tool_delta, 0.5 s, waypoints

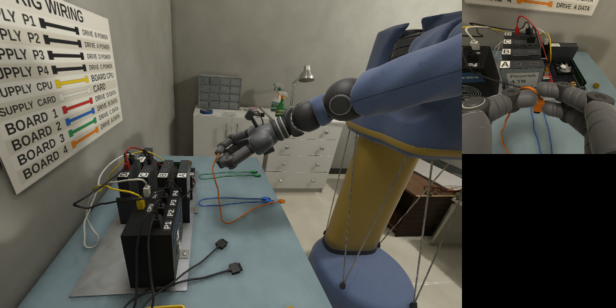R -18 256 538, -82 56 12, 10 -7 99, 1, tips 0 -13 158, 15 6 158, -15 16 159. Base. Camera 1231, 3 41 91, 100 -7 0

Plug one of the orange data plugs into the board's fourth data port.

R548442524514535488499t500507496i500497498m500494497 B500500500
